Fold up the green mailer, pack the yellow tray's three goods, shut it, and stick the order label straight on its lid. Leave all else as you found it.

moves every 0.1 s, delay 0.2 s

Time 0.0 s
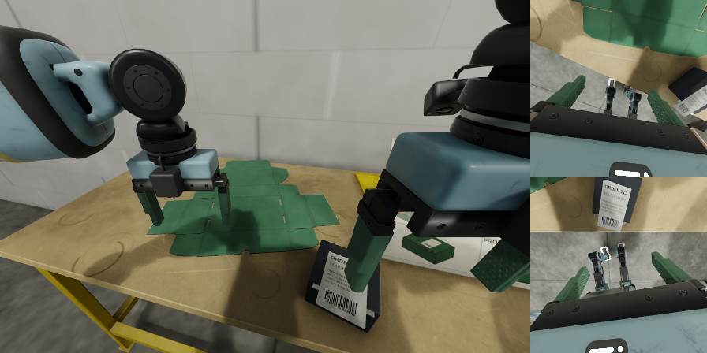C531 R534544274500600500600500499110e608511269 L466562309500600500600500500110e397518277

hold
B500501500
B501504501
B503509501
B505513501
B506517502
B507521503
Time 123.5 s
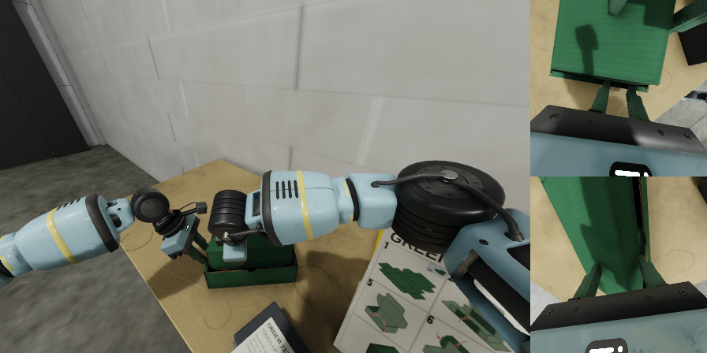C531 R481611332499598520507520402064e554544298 L457619332544590503504501400029e380567275

R500515484489499499500
R501519488
R501520492498500500500
R500513496
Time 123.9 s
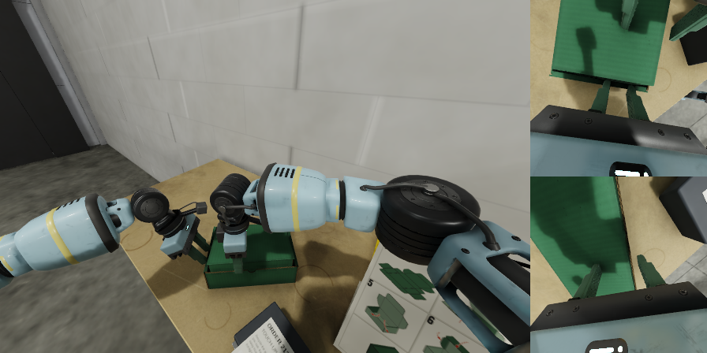C531 R481617326500600501508501400064e552550298 L457619332544590503504501400029e380567275

hold
hold
R500482499 L494497498499499502500
R500463499 L488482497499498502500
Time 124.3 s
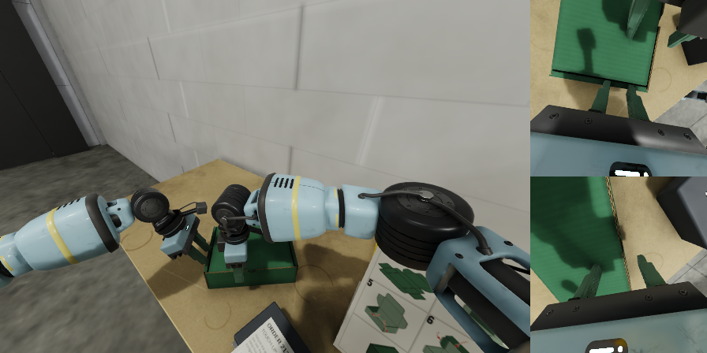C531 R481620325500600502508502400064e553551298 L457619332544590503504501400029e380567275

R499469500 L487467499500497501500
R500489499 L489467499500497501500
L494481499
L497494500
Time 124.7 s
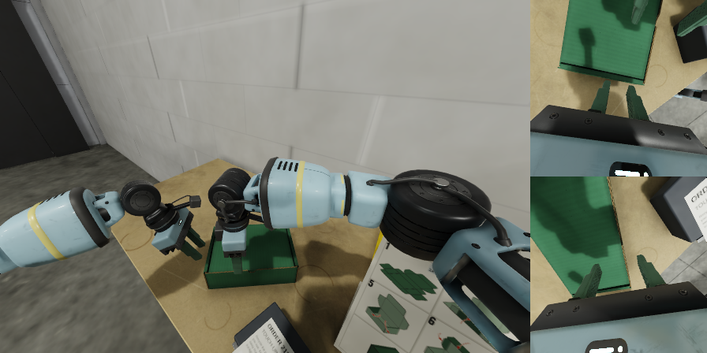C531 R482609325500600500508500400064e554545298 L452609331542591504508501400030e377562273

hold
hold
hold
hold
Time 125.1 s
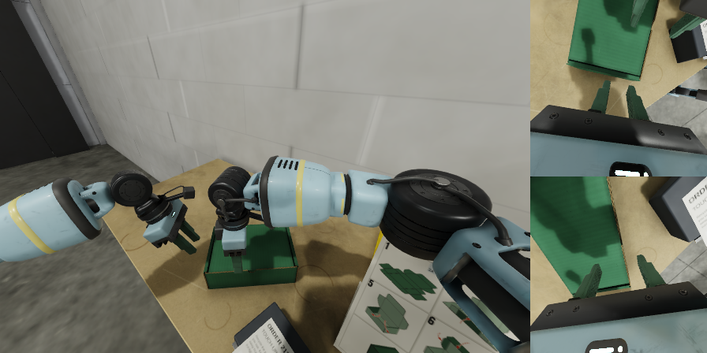C531 R482609325500600500508500400064e554545298 L451607331542591504508500400030e376562272

R500501499
hold
R500501499
hold
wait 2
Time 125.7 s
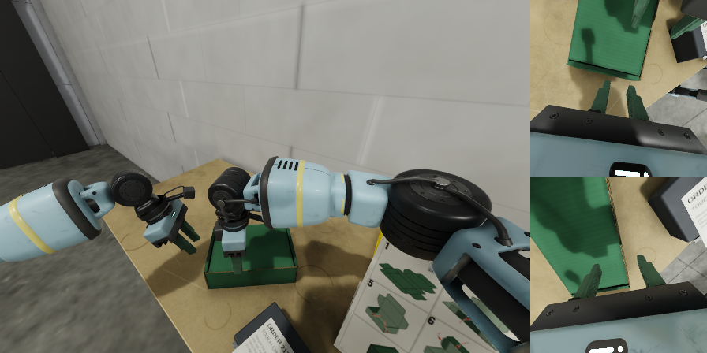C531 R482609324500600500508500400064e554546297 L451607331542591504508500400030e376562272

B500501500
B498505501
B496512503
B494518504
B492523505
B490527505
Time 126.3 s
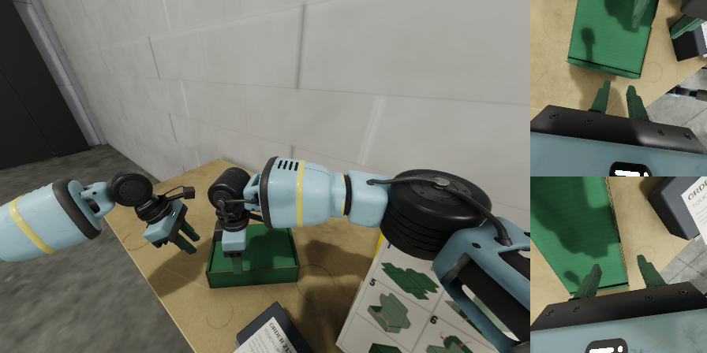C531 R481609324499600500508500400064e552546297 L451607331542591504508500400030e374562271

L500500500 B489531506
B488534507
B487535507
R499500500 B487535507
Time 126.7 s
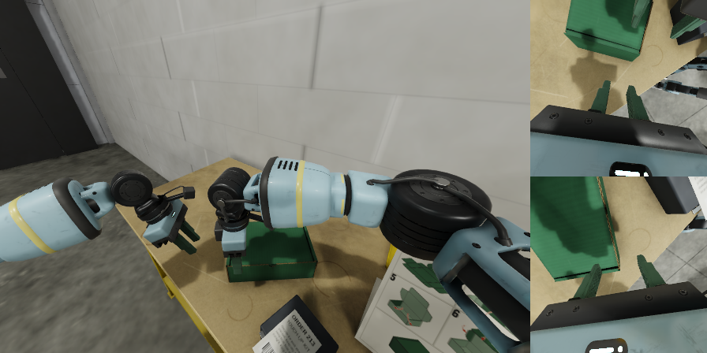C531 R482609324500600500508500400064e554546297 L451607331542591504508500400030e376562272

B488534507
B489532507
B490529506
B491525505
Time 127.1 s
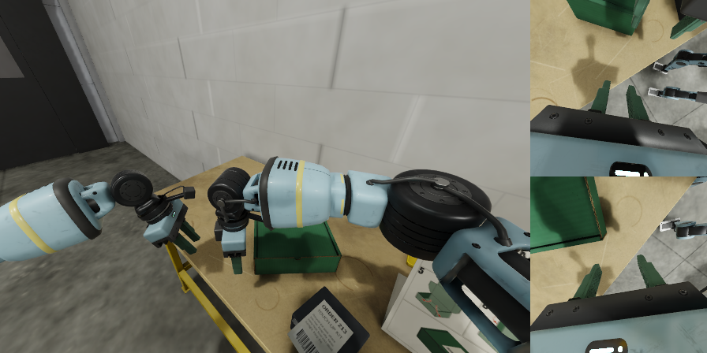C531 R482609324500600500508500400064e552546297 L451607331542591504508500400030e374562271

B493520504
B494515504
B497509502
hold
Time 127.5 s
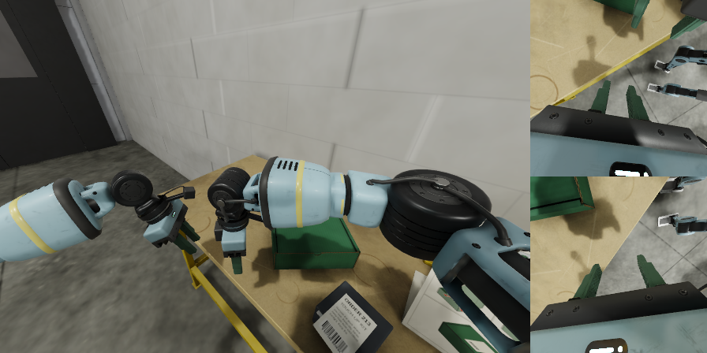C531 R482609324500600500508500400064e553546297 L451607331542591504508500400030e376562272

hold
hold
hold
hold
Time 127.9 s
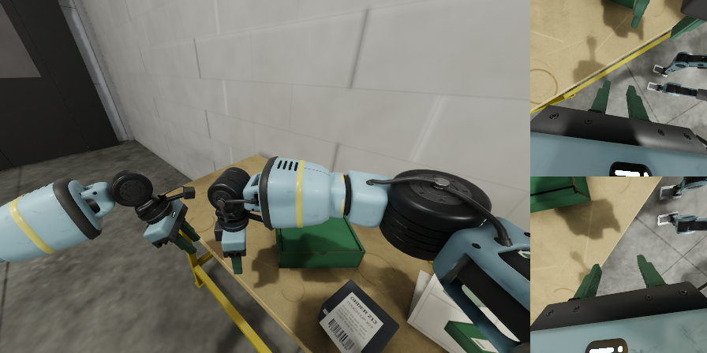C531 R481609324500600500508500400064e553545297 L451607331542591504508500400030e376562272

hold
hold
R503500501500500500460 L504500498501501500500
R519498508500500502460 L521501485508508497500
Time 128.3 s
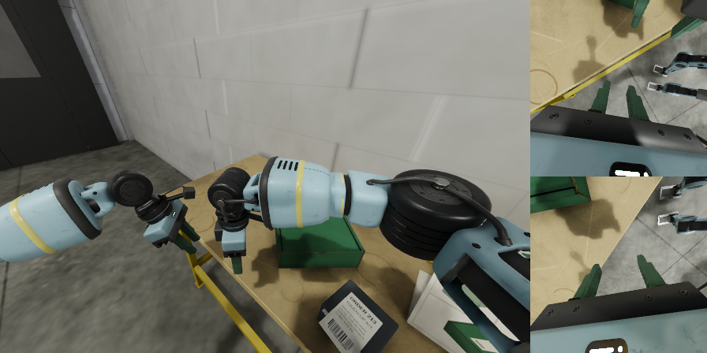C531 R482609324500600500508500400064e554546297 L451607331542591504508500400030e376562272

R537496516500501503460 L540503471515515494500
R546495520500501504460 L550503464519519494500
R546496521500501504471 L551502463519519493500
R545497521499501504500 L550503463519519493500e504511502
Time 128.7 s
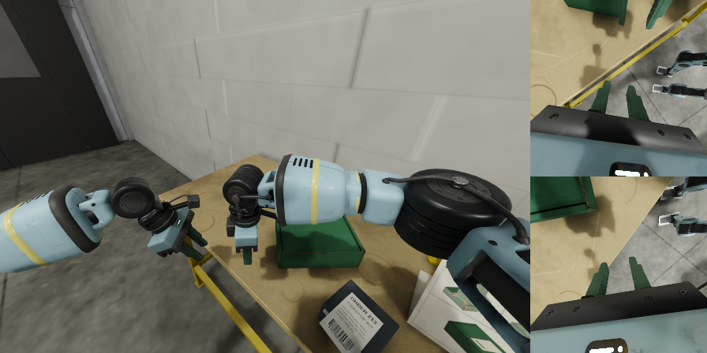C531 R492608329497600500507501400022e567545298 L463608323548587510493515401030e375565270

R544496520499501504500 L549503463519519493500e510512506
R544495520500501503500 L550502463519519493500e513516508
R545495520500501503500 L550502463518519493500
R545496520500500504500 L550502462518519493500
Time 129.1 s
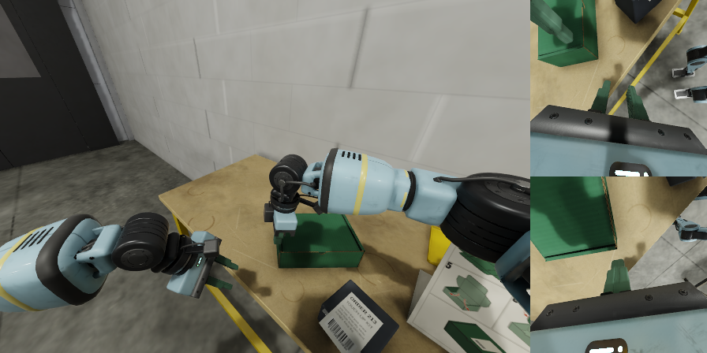C531 R514606339490600500505500400000e583546295 L488609304562576520467548419030e379571273

R545497520500500504500 L550502462519519493500
R545496520500501503500 L550502462519519493500
R544496520500501503500 L549505464519518492500
R544496520500501504500 L545515474518515490500
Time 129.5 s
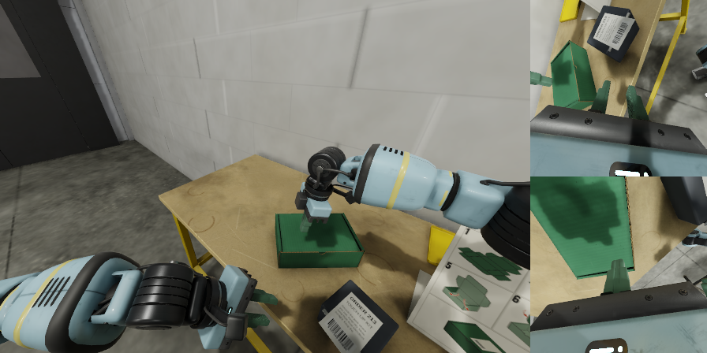C531 R534604348484599500505501400000e595548291 L510610288575563519454571448030e391582278

R545496521500501504500 L538524485516510489500
R545495521500501503500 L522519494509505493500
R544496520499501503500e505498496 L507508499
R544495520500501504500
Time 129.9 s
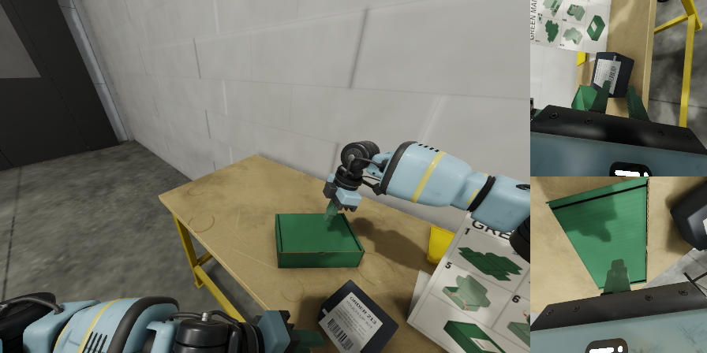C531 R554602356479598500503500400000e601549288 L526617279586548518458586473030e402596276

R542496519500501503500 L499500501500500500500
R526498512500500502500
R508499504
hold
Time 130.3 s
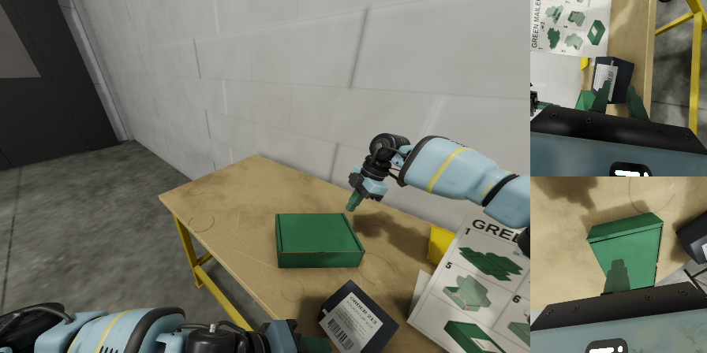C531 R571601363474596499502500400000e600549288 L526617280586548518458586473030e401596276

hold
hold
hold
L506505504
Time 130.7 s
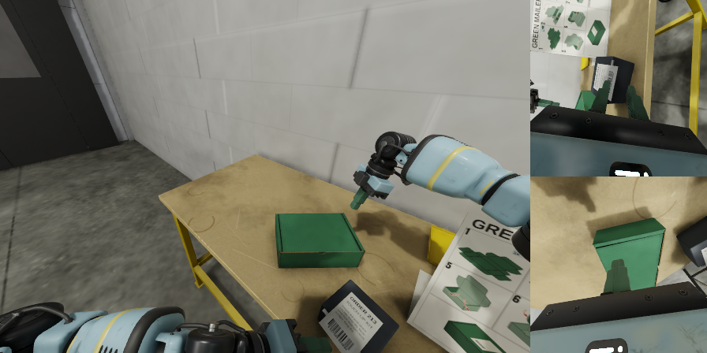C531 R571601364474597499503500400000e601549288 L526617280586548518458586473030e402596276

L513508507
L516506509
L516503510
L515499510
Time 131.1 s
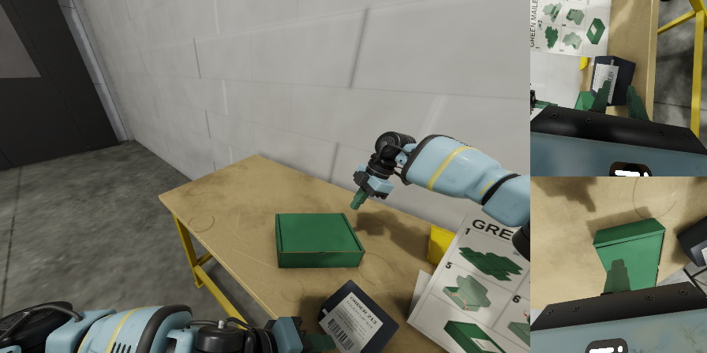C531 R571601364474597499503500400000e601549288 L531619283586548518458586473030e406597277

L513496508
L508497505
hold
hold
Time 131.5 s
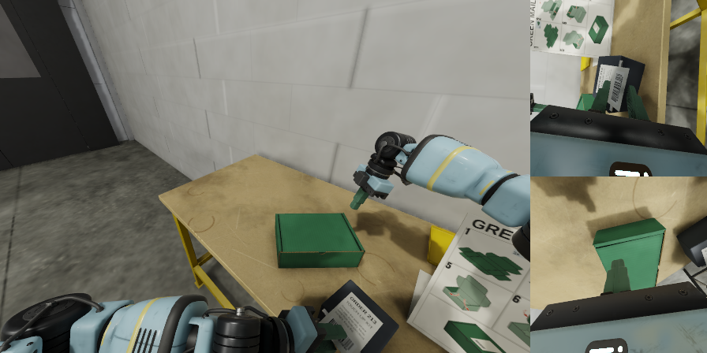C531 R571601364474597499503500400000e601549288 L536619286586548518458586473030e411596280

hold
hold
L500500500500500500470
hold
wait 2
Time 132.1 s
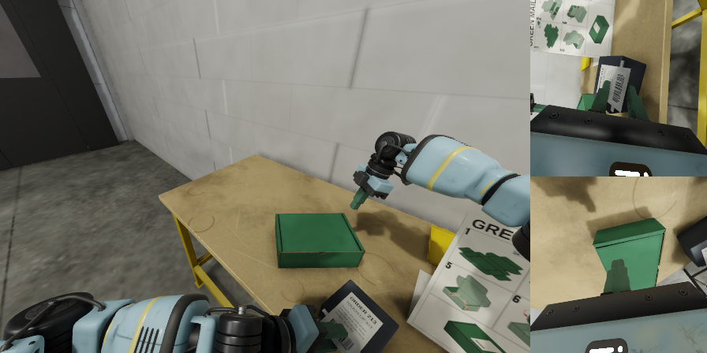C531 R571601364474597499503500400000e601549288 L536619286586548518458586473017e411597280

hold
hold
L498505499
L498494499
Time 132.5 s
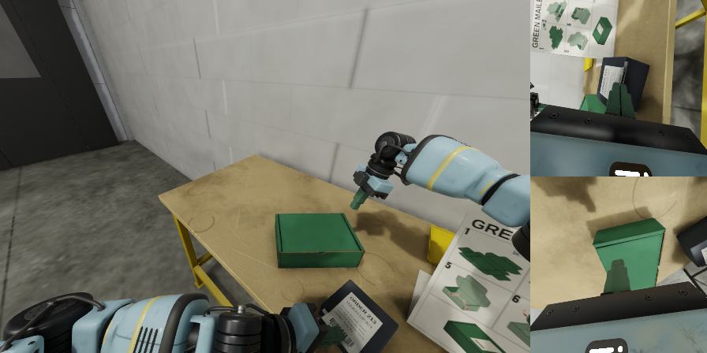C531 R571601364474597499503500400000e601549288 L536617286587546519460588474000e411597280

L499482499
L499472499
L499470500
L500471500
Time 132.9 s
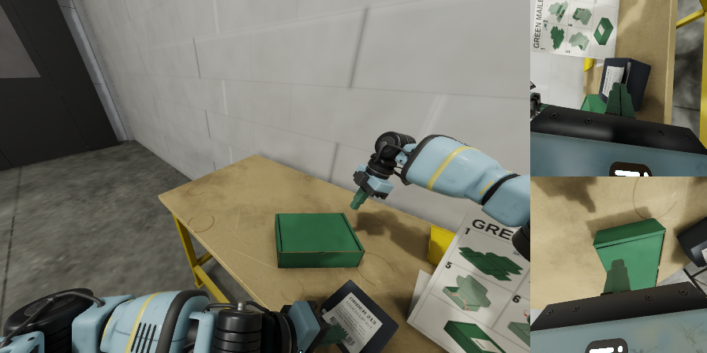C531 R571601364474597499503500400000e601549288 L536610286586547518458587473000e412592283

L501471500
L501471500
L500473500
L500483500
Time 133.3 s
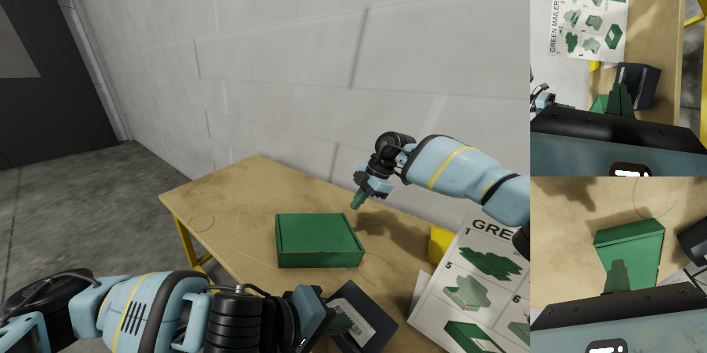C531 R571601364474597499503500400000e601549288 L536599286586548518458586473000e413585287

hold
L500500500
hold
L500501504500498499500
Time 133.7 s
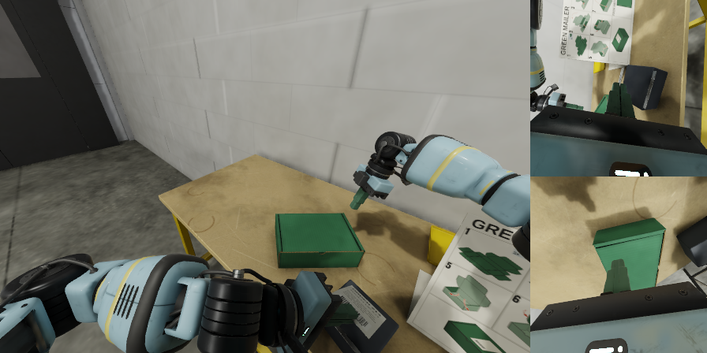C531 R571601364474597499503500400000e601549288 L536593286586548518457586473000e414582289

L503501522500490500500
L505502542500481500500
L505502552500477500500
L505502553500476500500
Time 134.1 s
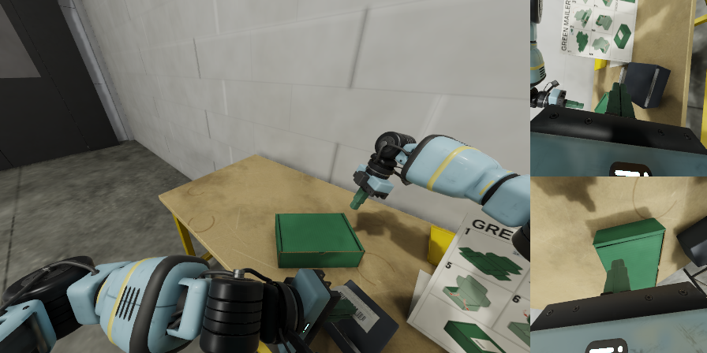C531 R571601364474597499503500400000e601549288 L537593292584548527461586469000e417585289

L504502552500475500500
L504502552500475500500e528504502
L503503552500476500500e530501502
L503502552501476500500e532500501
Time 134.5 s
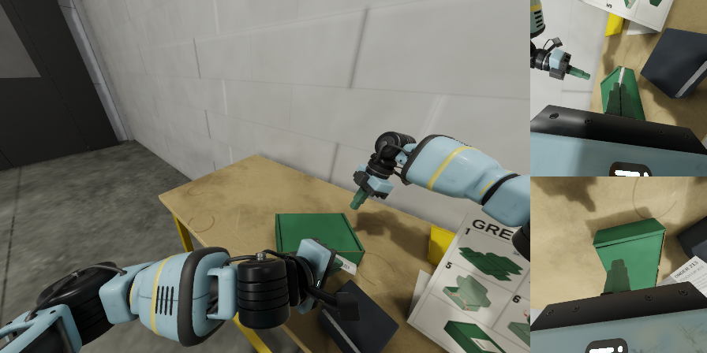C531 R571601364474597499503500400000e601549288 L539595315569548554474586456000e428588289

L503503551501475500500e535498501
L503505548500476500500
L502516541500480500500
L501527531501484500500
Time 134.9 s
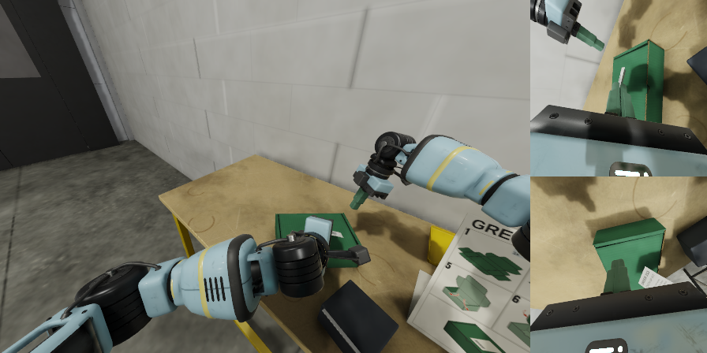C531 R571601364474597499503500400000e601549288 L540596340542548577493586450000e442587289

L500527513502491500500
R496501501 L500521498504497500500
R478502505500501500500 L500518493505500500500
R459505510 L500517493505500500500
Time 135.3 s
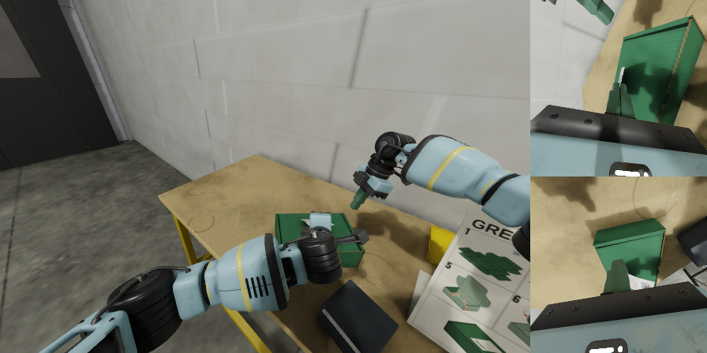C531 R570601364474597499503500400000e600549288 L541607347530546584501588452000e449591286

R449506512 L500518494505500500500
R452506511 L500517495504500500500
R471503506 L500510497502500500500
R491501502 L500503498
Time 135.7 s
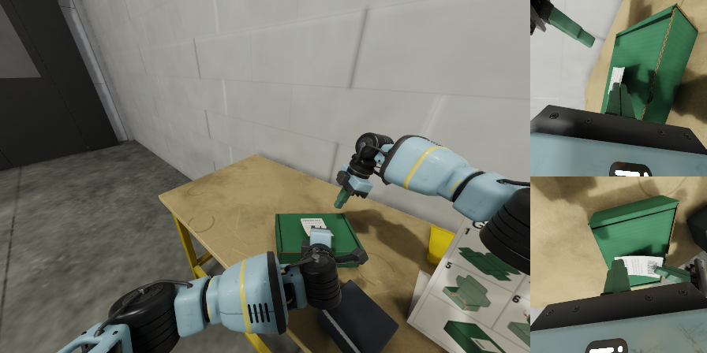C531 R553603368474597499502500400000e586550294 L541613345530540587501591458000e448596283

hold
hold
hold
hold
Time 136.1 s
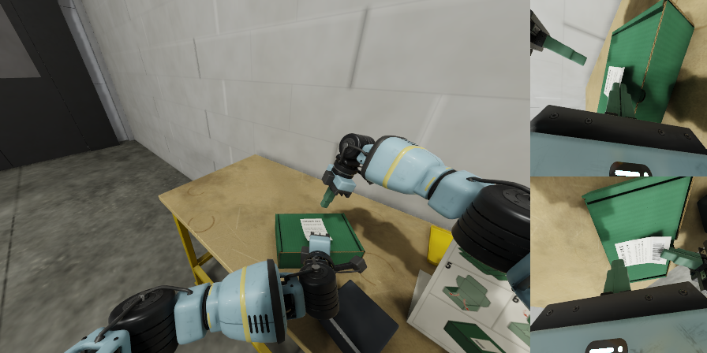C531 R548603369474597500502500400000e584550295 L541615344530539587501591459000e448597283

R500499500
hold
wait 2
R491511498
R481523496500500501500
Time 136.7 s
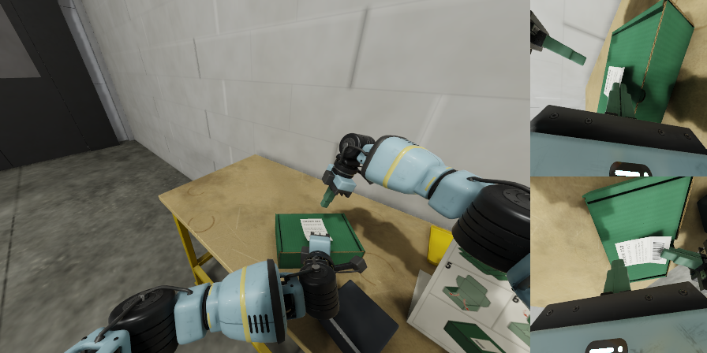C531 R548603369474597500502500400000e584550295 L541615344530539587501591459000e448597283

R476529496
R479526497500501501500
R487521497
R496515499
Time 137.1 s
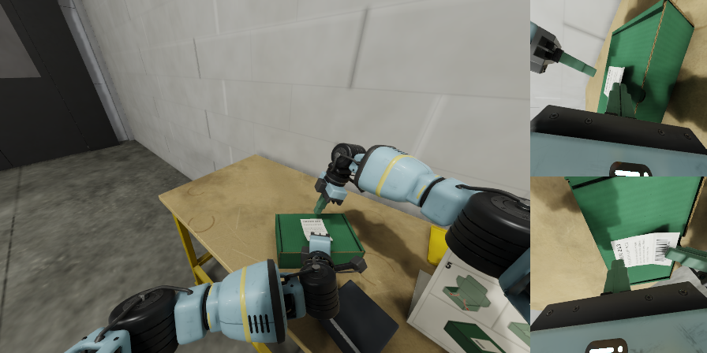C531 R540614367473596500501500400000e582556295 L541615344530539587501591459000e448597283

R500513500
R500512500
R500510500
hold
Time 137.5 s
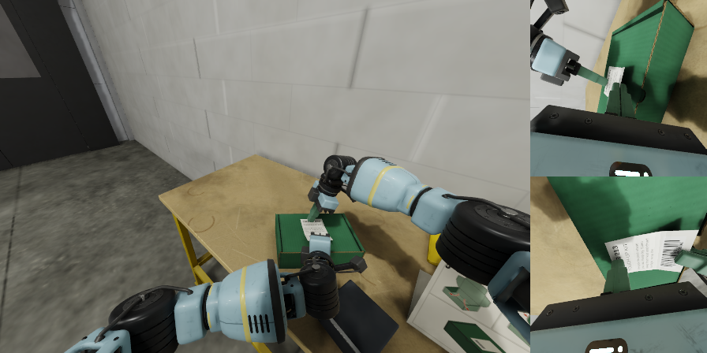C531 R538618367473596500501500400000e581558296 L541615344530539587501591459000e448597283

L501501500500500500500
hold
L500500500500500500514
L500500500
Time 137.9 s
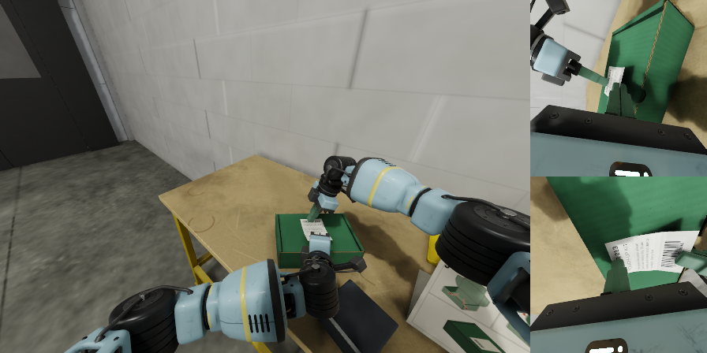C531 R539618367473596500501500400000e581558296 L541615345530539587501591459000e448597283

hold
hold
L500501501499500500500
L500500495494500500500
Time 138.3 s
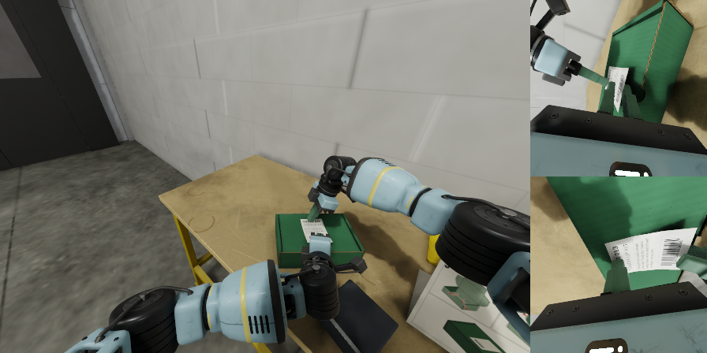C531 R539618367473596500501501400000e581558296 L541615344530539587501591459014e448597283

L500498489488500500500e500494504
L500496487485500500500
L500496486484499500500
L495500485484497502500
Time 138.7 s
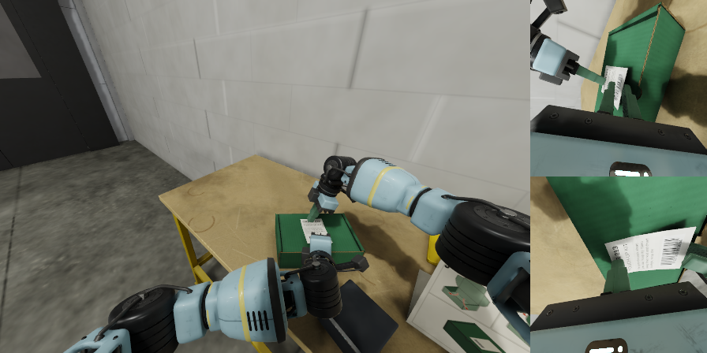C531 R539618367473596500501501400000e581558296 L541614341530548582501586449014e448595285

L490504486483495505500
L487506486482494506500
L488507486483494506500
L488514489488496505500
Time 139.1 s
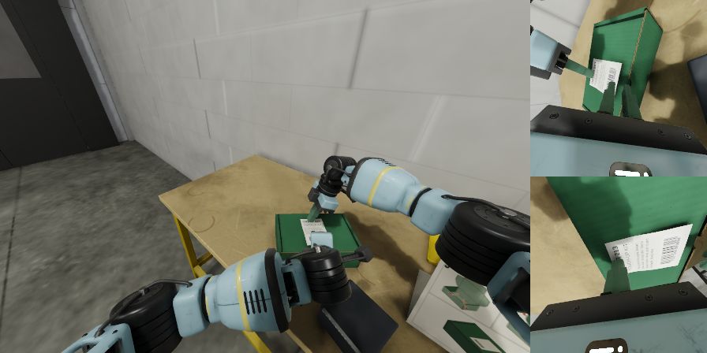C531 R539618367473596500501501400000e581558296 L538614334523569569501571429014e451594285

L489520495493497503500
L491522502496498501500
R500509499 L493520507
R500509494499499502500 L496513506
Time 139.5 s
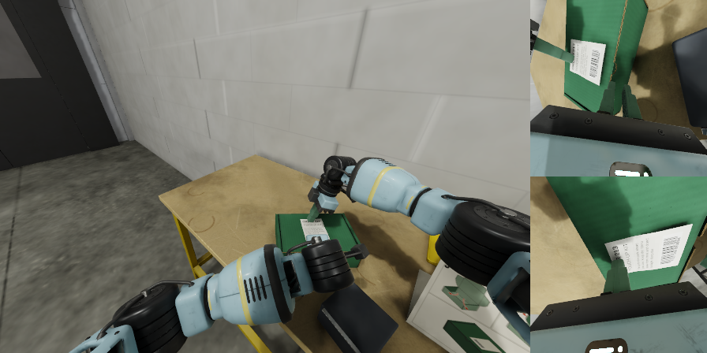C531 R539618367473596500501501400000e581558296 L533620329515580558501559419014e451596284

R500510487499499504500
R501510481499500504500
R501510480498500504500
R500510480497500504500
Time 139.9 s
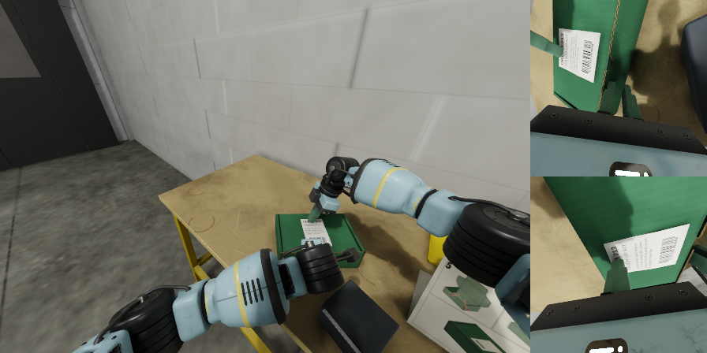C531 R539618364468595502501502400000e588559293 L531625331515580558502558419014e450597283

R500510480497499504500
R500510479497499504500
R500510480497499504500e517503491
R500510479497499504500
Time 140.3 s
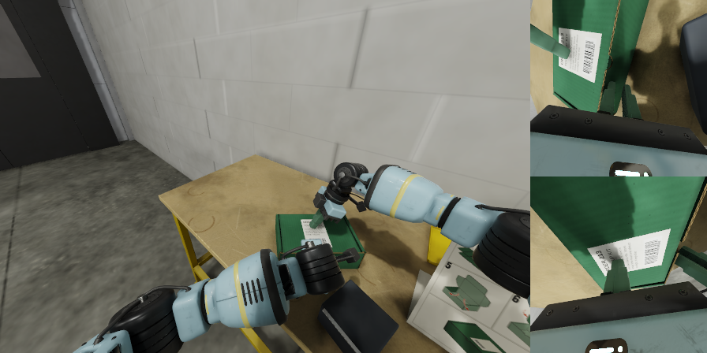C531 R539618358462592502501502400000e597560290 L531625330515581557502558418013e450597283

R500510479497500504500
R500510479497500504500
R500510479497499503500
R500510479497499503500
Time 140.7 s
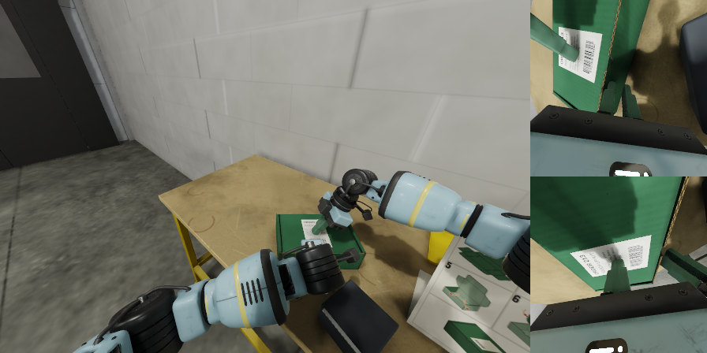C531 R539618352456590502500503400000e605561285 L531625330515581557502558418013e450597283

R500508481497499503500
R500497490
R499485500497499499500
R499472509499500497500
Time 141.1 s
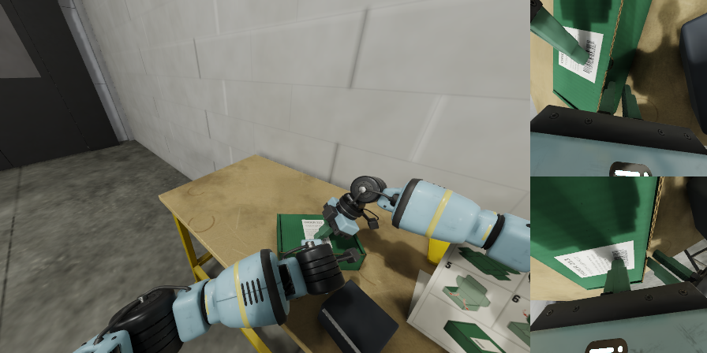C531 R539618345452588500501501400000e609561282 L531624331515580558502558419014e449597283

R499471509500500497500
R500482505
hold
R500500500
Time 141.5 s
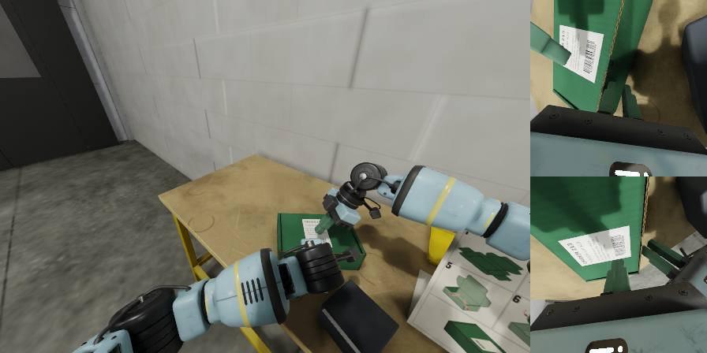C531 R539608348455589500501500400000e607556285 L531624331515580558502558419014e450597283

hold
hold
hold
R515493499500500500540 L486490492500500500536
R529486499500500500540 L472479485e474499505
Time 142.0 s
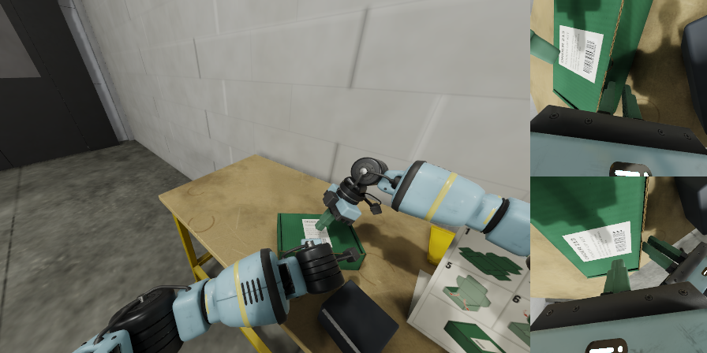C531 R539608348455589500501500400000e607556285 L531624331515580558502558419014e449597283

R535482499500500500540 L466475482
R534484498500500500540 L467475482
R534483499500500500540 L467475483500500501500
R532485499500500499540 L469477484
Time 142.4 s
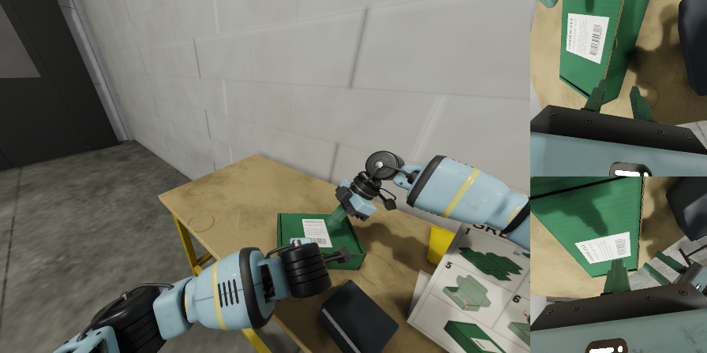C531 R551602348455589500501500400000e614554280 L520616325515580558502558419050e438597284

R520491499499500499540 L480486490
R507497500499500500537
L499500500
hold
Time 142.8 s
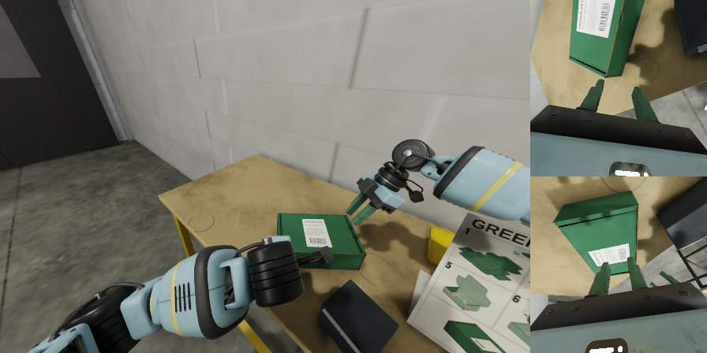C531 R562596347455590499501500400045e617552277 L510608319515580558501558419050e431596284

hold
hold
hold
hold
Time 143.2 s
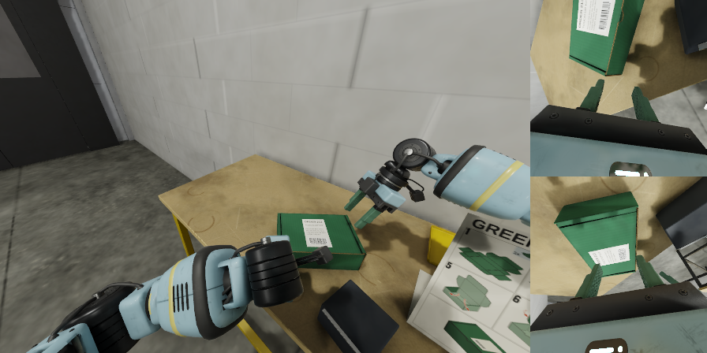C531 R562596348455589499501500400060e617552277 L510608319515580558501558419050e431596284

hold
hold
hold
hold
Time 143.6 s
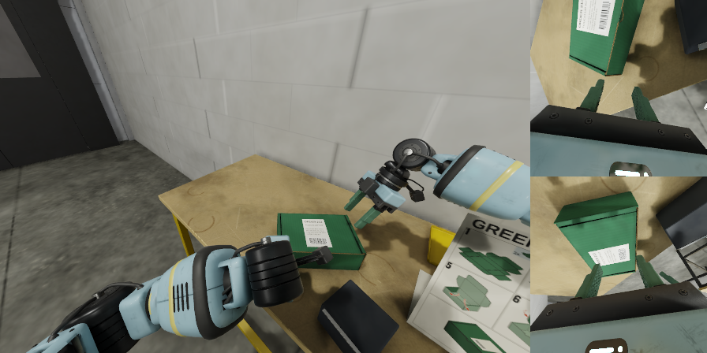C531 R562596347455589499501500400060e617552277 L510608319515580558501558419050e431596284

hold
hold
hold
hold
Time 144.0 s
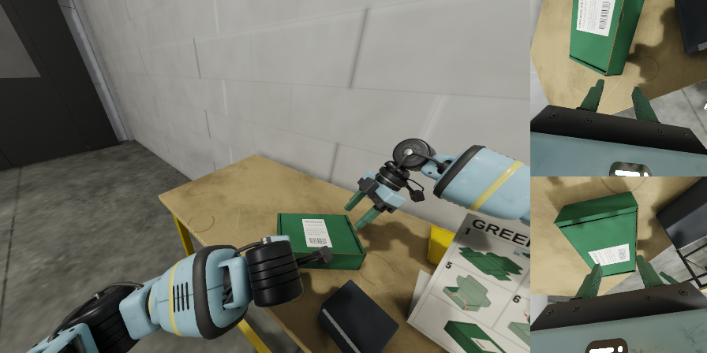C531 R562596347455589499501500400060e617552277 L510608319515580558501558419050e431596284

done
